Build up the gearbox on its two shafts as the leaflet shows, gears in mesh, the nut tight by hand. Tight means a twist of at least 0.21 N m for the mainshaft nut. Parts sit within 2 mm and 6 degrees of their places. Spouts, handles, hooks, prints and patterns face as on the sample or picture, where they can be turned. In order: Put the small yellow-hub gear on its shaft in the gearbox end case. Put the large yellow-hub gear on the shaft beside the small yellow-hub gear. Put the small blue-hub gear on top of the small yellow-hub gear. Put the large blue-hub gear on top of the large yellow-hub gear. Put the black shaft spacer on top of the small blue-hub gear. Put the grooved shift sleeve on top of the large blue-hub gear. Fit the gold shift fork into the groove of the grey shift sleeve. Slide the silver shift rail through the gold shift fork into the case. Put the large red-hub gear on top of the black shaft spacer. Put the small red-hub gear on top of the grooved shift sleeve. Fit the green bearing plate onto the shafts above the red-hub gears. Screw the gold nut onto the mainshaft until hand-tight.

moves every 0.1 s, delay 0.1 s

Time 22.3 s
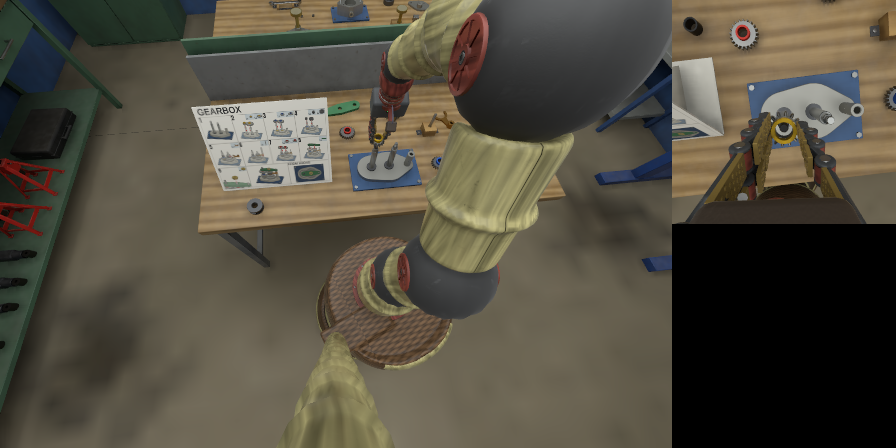C569 R533661387500598518600499503031e535531290

R501518499
R501515498
R500515498
R500521498
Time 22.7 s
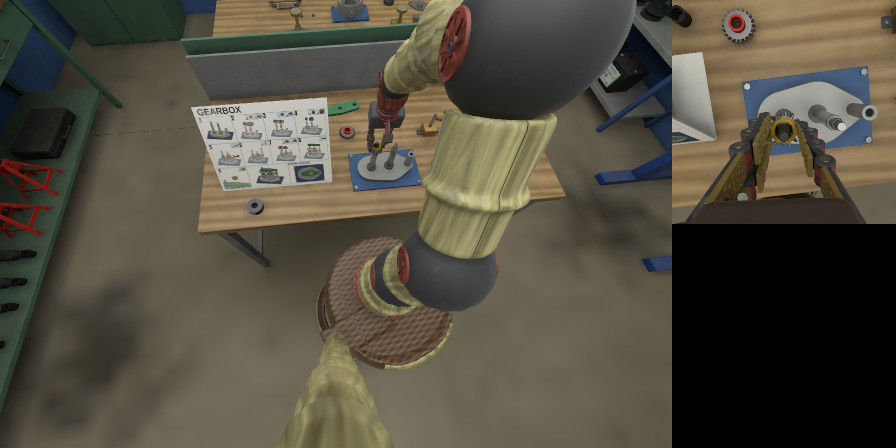C569 R534671387500598518600499503031e535533296

R500528499
R500534501
R500532501
R500525500
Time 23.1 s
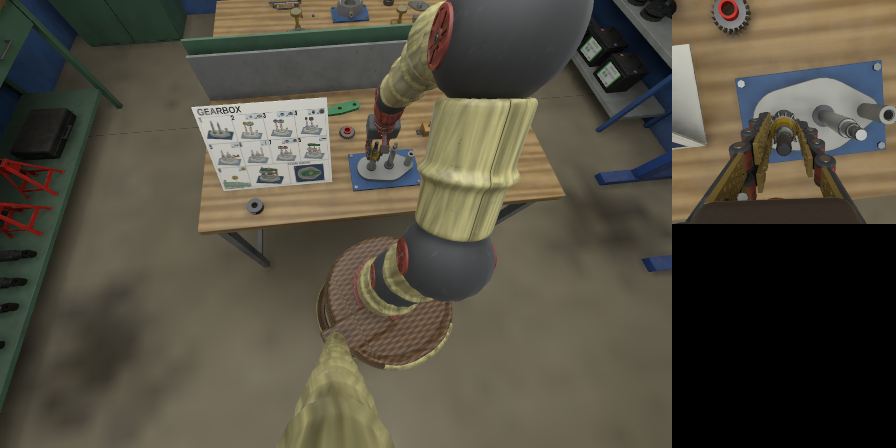C569 R533683387500598517600499503030e534537305

R500518500
R500513500
R500508500
R500503500
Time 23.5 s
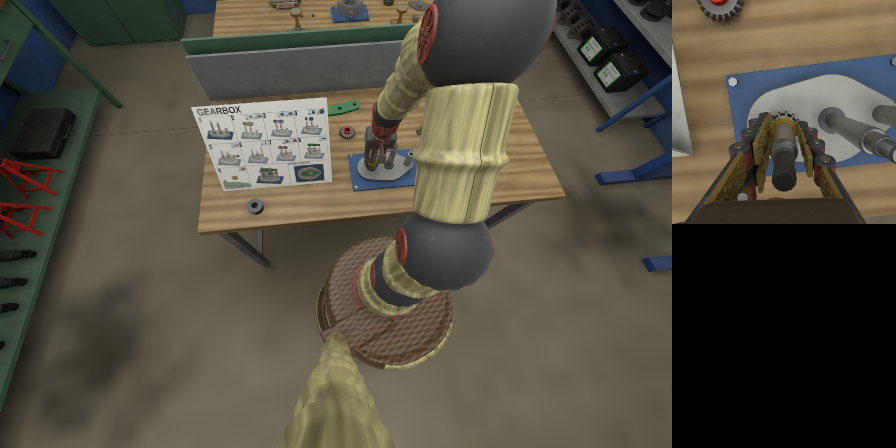C569 R533693387500598518600499503030e534541312

hold
hold
R500499500501501500514
hold
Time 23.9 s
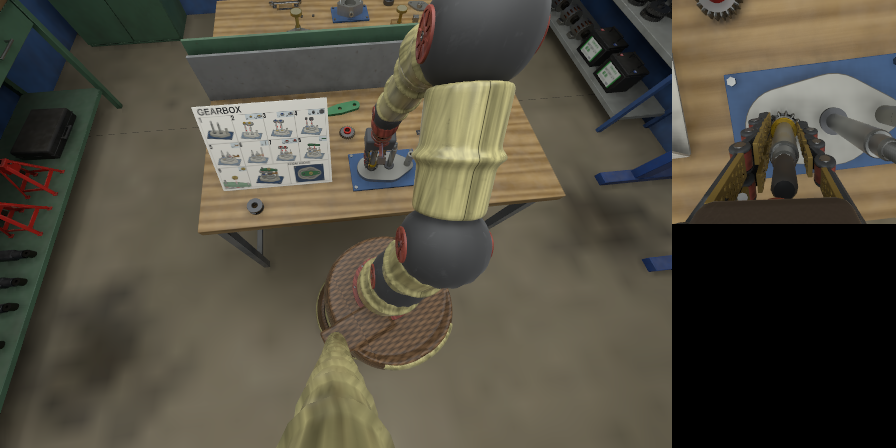C569 R533694387500598518600499503030e534541313

hold
hold
hold
hold
